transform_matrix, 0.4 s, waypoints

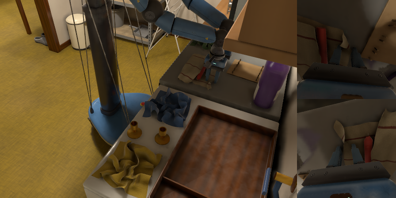R 600 -94 863, 0 0 -100, -100 1 0, 33. L 602 23 863, 0 0 -100, 100 -1 0, 33. Base. Camera 757 -1108 1610, -33 66 -67, 89 45 0
right matrix: -0.009 -1.000 -0.005 0.600 -1.000 0.009 0.001 -0.094 -0.001 0.005 -1.000 0.863; gripper: 0.033
left matrix: 0.011 1.000 0.001 0.602 1.000 -0.011 -0.001 0.023 -0.001 0.001 -1.000 0.863; gripper: 0.033
base: 0.000 0.000 0.000

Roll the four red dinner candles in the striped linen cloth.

right matrix: -0.010 -1.000 -0.004 0.595 -1.000 0.010 0.000 -0.094 0.000 0.004 -1.000 0.861; gripper: 0.027
left matrix: 0.012 1.000 -0.003 0.599 1.000 -0.012 -0.003 0.023 -0.003 -0.003 -1.000 0.862; gripper: 0.027
